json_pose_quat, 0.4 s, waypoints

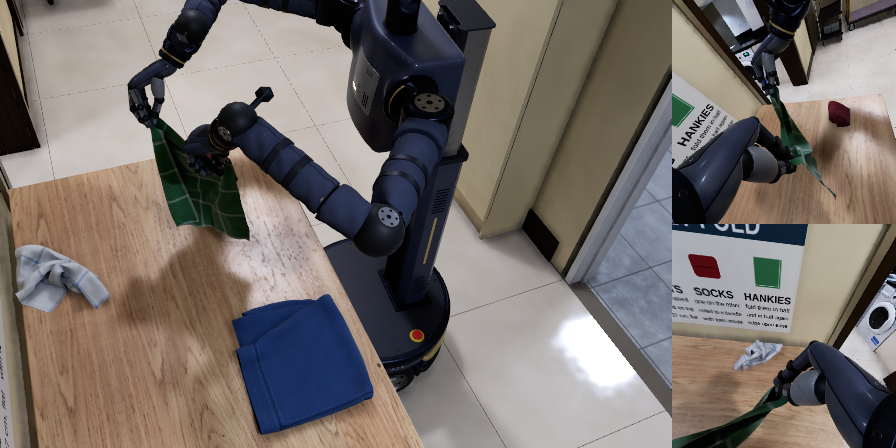R 613 -11 1113, 9 49 -87, 98 -18 0, 0, tips 14 42 125, 21 50 126, 5 52 127, -13 47 122, -28 49 109. L 498 157 1113, -14 -11 -99, -64 77 0, 0, tips 14 -40 125, 21 -50 126, 5 -52 126, -13 -47 122, -27 -49 110. Base. Camera 628 1166 2046, -25 -62 -74, -95 31 6
{"right": {"position": [0.613, -0.011, 1.113], "rotation": [0.168, -0.741, -0.619, -0.198], "gripper": 0.000, "thumb": [0.014, 0.042, 0.125], "index": [0.021, 0.050, 0.126], "middle": [0.005, 0.052, 0.127], "ring": [-0.013, 0.047, 0.122], "little": [-0.028, 0.049, 0.109]}, "left": {"position": [0.498, 0.157, 1.113], "rotation": [0.082, 0.337, -0.938, 0.028], "gripper": 0.000, "thumb": [0.014, -0.040, 0.125], "index": [0.021, -0.050, 0.126], "middle": [0.005, -0.052, 0.126], "ring": [-0.013, -0.047, 0.122], "little": [-0.027, -0.049, 0.110]}, "base": [0.000, 0.000, 0.000]}

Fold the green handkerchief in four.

{"right": {"position": [0.615, -0.011, 1.112], "rotation": [0.165, -0.749, -0.609, -0.200], "thumb": [0.019, 0.075, 0.107], "index": [0.019, 0.030, 0.116], "middle": [0.004, 0.041, 0.120], "little": [-0.027, 0.049, 0.109]}, "left": {"position": [0.503, 0.159, 1.113], "thumb": [0.019, -0.076, 0.107], "index": [0.019, -0.031, 0.116], "middle": [0.005, -0.040, 0.120], "ring": [-0.013, -0.048, 0.122], "little": [-0.028, -0.049, 0.109]}}
